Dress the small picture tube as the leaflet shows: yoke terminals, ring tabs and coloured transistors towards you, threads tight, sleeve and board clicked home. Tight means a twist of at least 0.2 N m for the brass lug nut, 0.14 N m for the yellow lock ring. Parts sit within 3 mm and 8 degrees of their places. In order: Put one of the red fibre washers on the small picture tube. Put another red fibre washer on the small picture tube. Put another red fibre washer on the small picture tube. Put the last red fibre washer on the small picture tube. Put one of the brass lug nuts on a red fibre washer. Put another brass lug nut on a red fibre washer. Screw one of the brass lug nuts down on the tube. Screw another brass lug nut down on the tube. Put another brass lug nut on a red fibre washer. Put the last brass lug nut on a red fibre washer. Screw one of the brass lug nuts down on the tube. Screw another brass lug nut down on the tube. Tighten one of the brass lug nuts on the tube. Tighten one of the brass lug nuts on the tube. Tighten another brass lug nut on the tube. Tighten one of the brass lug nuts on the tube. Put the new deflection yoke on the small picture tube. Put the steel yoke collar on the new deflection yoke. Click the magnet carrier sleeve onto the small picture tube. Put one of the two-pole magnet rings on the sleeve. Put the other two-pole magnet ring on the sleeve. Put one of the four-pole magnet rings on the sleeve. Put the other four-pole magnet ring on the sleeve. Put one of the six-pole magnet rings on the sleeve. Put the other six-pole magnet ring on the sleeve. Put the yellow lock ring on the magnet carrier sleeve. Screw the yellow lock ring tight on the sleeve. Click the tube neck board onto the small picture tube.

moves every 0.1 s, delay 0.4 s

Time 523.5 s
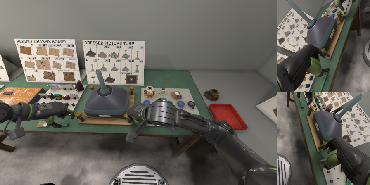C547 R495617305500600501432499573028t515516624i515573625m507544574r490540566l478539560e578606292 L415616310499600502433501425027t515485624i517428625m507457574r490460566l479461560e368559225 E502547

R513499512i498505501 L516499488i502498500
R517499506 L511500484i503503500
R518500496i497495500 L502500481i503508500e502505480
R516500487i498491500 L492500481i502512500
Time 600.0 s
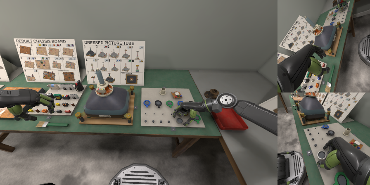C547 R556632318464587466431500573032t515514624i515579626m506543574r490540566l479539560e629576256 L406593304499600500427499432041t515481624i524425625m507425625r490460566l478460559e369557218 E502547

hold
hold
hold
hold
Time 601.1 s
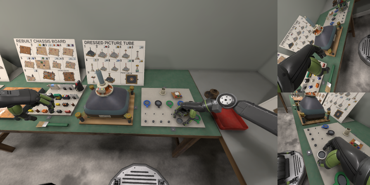C547 R556632318464587466431500573026t515519625i515575626m506543574r490540566l479539560e629576256 L406593304499600500427499432041t515481624i524425625m507425625r490460566l478460559e369557218 E502547

Rt499501500i500498500
Rt500506498i501493498m500500499r500500499l500500499
Rt501511497i502488496m500500497r500500497l500500498
R500499500i501490498l500500497
R500491500t500506499i500495499m500500497r500500497
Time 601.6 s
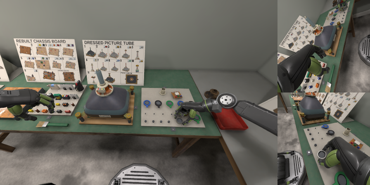C547 R556632318464587466431500573019t516522625i515569626m506543574r490540566l479539560e629576256 L406593304499600500427499432041t515481624i524425625m507425625r490460566l478460559e369557218 E502547

R500481500i500496499m500500497r500500497l501500498
R498471501t500505500m500500497r500500497l500501498
R494464501m500500497r500501498
R484458504m500501498l500501499
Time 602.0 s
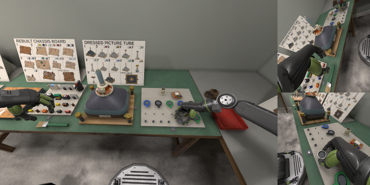C547 R556632318464587466431500573018t516523624i515568625m506543572r490540563l479539557e629576255 L406593304499600500427499432041t515481624i524425625m507425625r490460566l478460559e369557218 E502547

R474456507
R464460509
R458465511
R455468511e481499539
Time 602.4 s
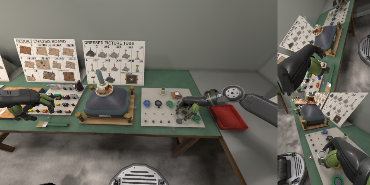C547 R554618319464587466431500573019t515522625i515568625m507543568r490541560l479540555e630573256 L406593304499600500427499432041t515481624i524425625m507425625r490460566l478460559e369557218 E502547

R455469511e478496540
R456468511e475494540
R456468511e471491540
R456467511500501501500
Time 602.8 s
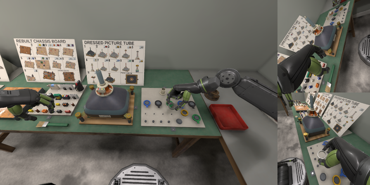C547 R538602323464587466431500573019t515522625i515568625m507544567r490541560l479540555e625573267 L406593304499600500427499432041t515481624i524425625m507425625r490460566l478460559e369557218 E502547

R456468511t501505499m500500501
R456469511
R456468510500500500500
R455468510
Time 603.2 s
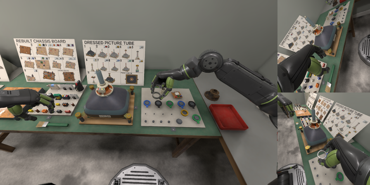C547 R518588328464587465431500573019t515522625i515568625m507544567r490541560l479540555e615571285 L406593304499600500427499432041t515481624i524425625m507425625r490460566l478460559e369557218 E502547

R455470511
R453474511e456478521
R452479511t500506499e454478517
R452485511t500507499i501493499m500500499r499501499l500500499e454482513
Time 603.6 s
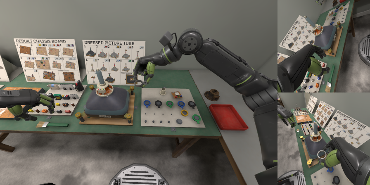C547 R499575333464586465431501573019t516523625i515569625m507544568r490541560l479540555e599564300 L406593304499600500427499432041t515481624i524425625m507425625r490460566l478460559e369557218 E502547

R455490511t500508498m500500498r499501498
R462494509t500509498i501491498m500500497l500501498
R471497507t500509498i501490498m500500497r500501498l500501498
R480499505t500509498r500501498l500501498
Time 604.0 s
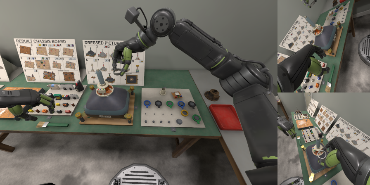C547 R475564339464587465431501573019t516523625i515569625m507544568r490541560l479540554e574553311 L406593304499600500427499432041t515481624i524425625m507425625r490460566l478460559e369557218 E502547

R488500503t500508498i501491498m500501498r500501498
R493500502t500505499i501495499m500501500
R497499501t501504499i501496499m500500502r500500501l501499501
R499499500m500499503r500499502l501499502
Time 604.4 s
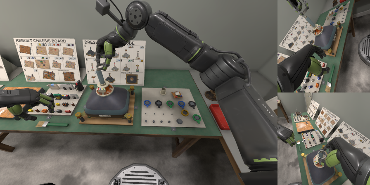C547 R462562342464587465431501573018t515523624i515568625m507544564r490542558l478541552e562550312 L406593304499600500427499432041t515481624i524425625m507425625r490460566l478460559e370557218 E502547

Rr500499503
Rm500500502l500499502
hold
hold
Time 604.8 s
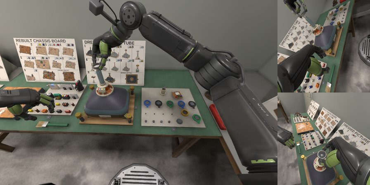C547 R459563343464587466432500573019t516523624i515569625m507544565r490542558l478541553e558550312 L406593304499600500427499432041t515481624i524425625m507425625r490460566l478460559e369557218 E502547

hold
hold
R502498498
hold
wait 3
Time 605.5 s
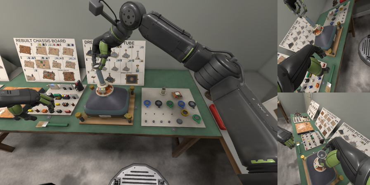C547 R459563343464587466432500573019t516523624i515569625m507544567r490542560l478540554e558550312 L406593304499600500427499432041t515481624i524425625m507425625r490460566l478460559e369557218 E502547

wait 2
R500504501
R498509502501500501500
R499512502
R501513500
R501515500
R501516499
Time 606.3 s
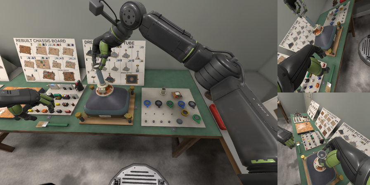C547 R459563343464587466432500573019t516523624i515569625m507544567r490542560l478540554e558550312 L406593304499600500427499432041t515481624i524425625m507425625r490460566l478460559e369557218 E502547

R501521499
R501524499e503511500
R501522500
R501516500
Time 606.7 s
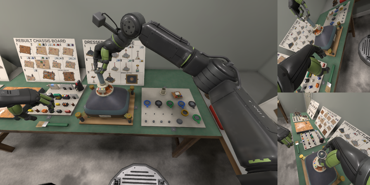C547 R458570344463587466432499573019t516523624i515569625m507544567r490542560l478540554e559554313 L406593304499600500427499432041t515481624i524425625m507425625r490460566l478460559e369557218 E502547

R501511499
R501506499
hold
hold
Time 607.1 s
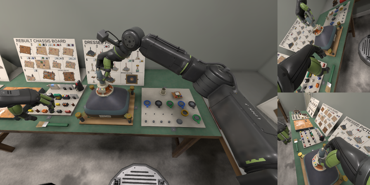C547 R458580344463587466432499573019t516523624i515569625m507544567r490542560l478540554e560559312 L406593304499600500427499432041t515481624i524425625m507425625r490460566l478460559e369557218 E502547

hold
R501499499
hold
hold
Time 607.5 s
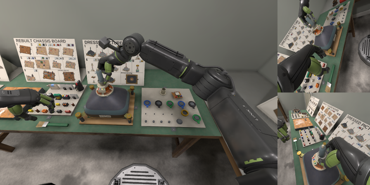C547 R458583344463587466432499573019t516523624i515569625m507544567r490542560l478540554e561562312 L406593304499600500427499432041t515481624i524425625m507425625r490460566l478460559e369557218 E502547

R501499499501500500500
R501500499
R502501498
R502503498
R501504499501500501500
R500504499
R501504499
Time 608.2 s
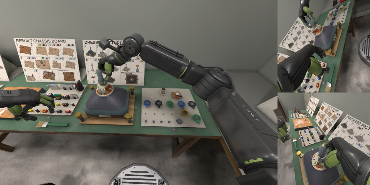C547 R458584344463587467432499573019t516523624i515569625m507544567r490542560l478540554e561562312 L406593304499600500427499432041t515481624i524425625m507425625r490460566l478460559e369557218 E502547

R501503499
R501504500
R501505500
R501499499t499506499i501494499
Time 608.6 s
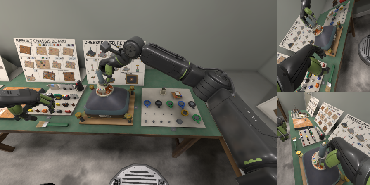C547 R458586344462587468432497573019t516523624i515569625m507544567r490542560l478540554e562563312 L406593304499600500427499432041t515481624i524425625m507425625r490460566l478460559e369557218 E502547

Rt497506500l501501499
R500498499i501493499m500500499r500500499
Rt499506499
hold
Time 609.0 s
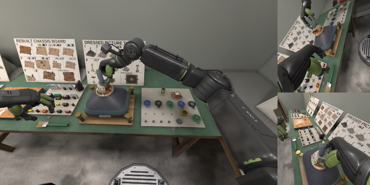C547 R458587344462587468432497573019t518523624i515569625m507544567r490542560l478540554e561564312 L406593304499600500427499432041t515481624i524425625m507425625r490460566l478460559e369557218 E502547

hold
Rt500504499i500496499
Rt500501500i500499500
Rt500498500i500502500
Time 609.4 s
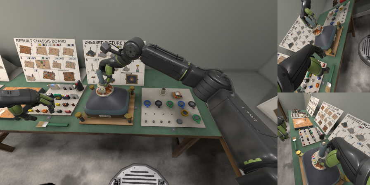C547 R458586344462587468432498573019t516523624i515569626m507544566r490542559l479541554e562564312 L406593304499600500427499432041t515481624i524425625m507425625r490460566l478460559e369557218 E502547

Rt500496500i500504500
Rt499493500i500507500m500500501r500500501l500500501
Rt499495500m500499504r500500502l500499502
Rt500498500m500500505l500498503
